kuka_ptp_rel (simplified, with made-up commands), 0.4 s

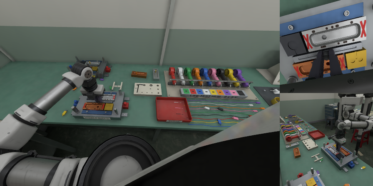R joints -70 88 87 120 90 94 -25, 655 73 68, 0 0 -100, -42 -91 0, 13. Torso joints 601. Base. Head -22 52. Camera 240 -28 585, 57 -23 -79, -38 -93 0

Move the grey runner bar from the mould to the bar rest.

PTP_REL {A1 0.14, A2 1.52, A3 -2.38, A4 -0.12, A5 -2.48, A6 1.31, A7 -0.14}
GRIP(0.4)
